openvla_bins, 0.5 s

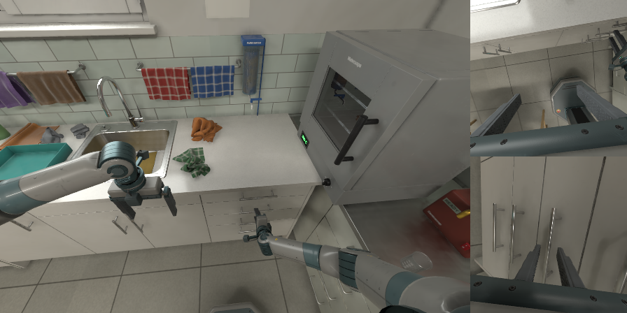R 119 323 1023, -7 -18 98, -4 -98 -18, 38. L -275 191 614, 0 71 71, 100 -6 6, 128. Base. Head -5 45. Camera 1629, 0 -70 -71

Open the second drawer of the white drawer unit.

128 126 143 128 128 128 76 128 128 128 128 128 128 255 128 128 128 128 128
